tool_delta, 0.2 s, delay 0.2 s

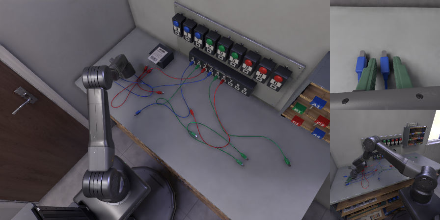R -492 1126 834, -69 59 42, 52 0 86, 26. Base. Camera 1145, -11 90 43, 99 12 0

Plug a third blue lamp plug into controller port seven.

R497500502500500500474 B500500500
